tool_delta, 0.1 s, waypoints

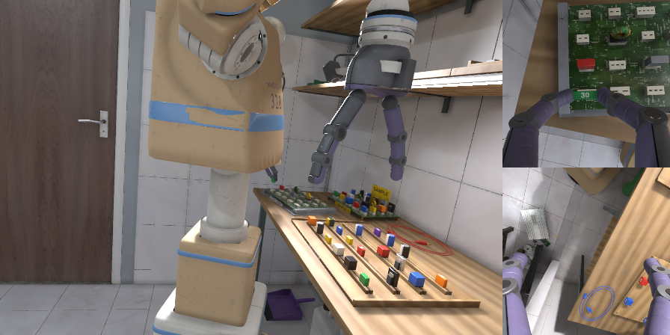R 148 65 385, 0 100 0, 86 0 51, 126, tips 0 -74 146, 0 74 147. L 140 314 1421, 48 86 20, 39 0 -92, 22, tips 0 19 145, 0 -20 146. Base. Camera 1204, 2 19 98, 99 -11 0

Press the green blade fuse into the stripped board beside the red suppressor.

R500500500t500500500i500500500 L492499519499500501485t500472486i500541477 B500500500
